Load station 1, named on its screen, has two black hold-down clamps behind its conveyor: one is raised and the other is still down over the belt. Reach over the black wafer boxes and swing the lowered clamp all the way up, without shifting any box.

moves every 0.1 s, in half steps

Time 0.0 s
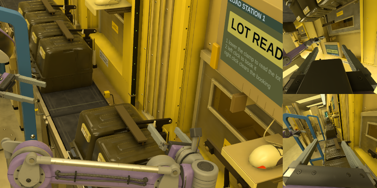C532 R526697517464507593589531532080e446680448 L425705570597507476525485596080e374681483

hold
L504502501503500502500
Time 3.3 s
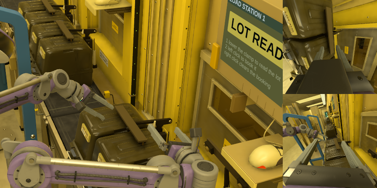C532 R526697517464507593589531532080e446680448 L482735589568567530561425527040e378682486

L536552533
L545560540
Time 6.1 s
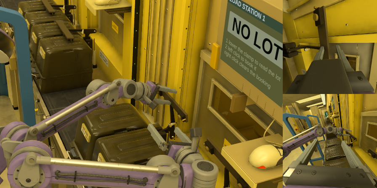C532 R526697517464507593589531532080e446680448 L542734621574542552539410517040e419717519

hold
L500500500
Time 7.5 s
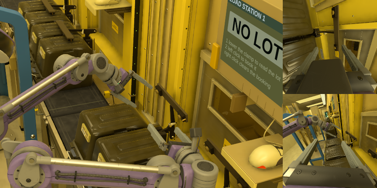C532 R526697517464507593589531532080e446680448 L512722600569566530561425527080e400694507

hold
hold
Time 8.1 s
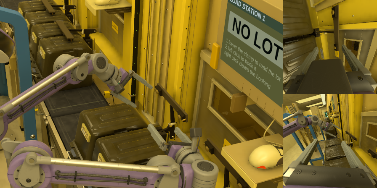C532 R526697517464507593589531532080e446680448 L512722600569566530561425527080e400694507

hold
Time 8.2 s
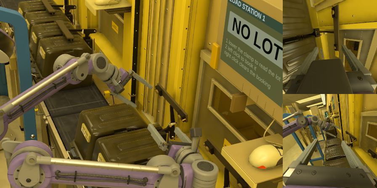C532 R526697517464507593589531532080e446680448 L512722600569566530561425527080e400694507

hold
hold
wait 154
done
